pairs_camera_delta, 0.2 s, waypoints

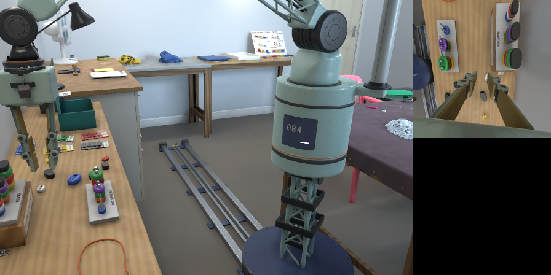R -433 61 926, 1 94 35, -98 8 -18, 34. Base. Camera 485, 0 -94 -35

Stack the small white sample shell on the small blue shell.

position x=-25 y=+22 z=+23 rotation rx=+0.5 ry=+1.0 rz=+1.5 | base forward=+0 left=+0 turn_left=+0.0
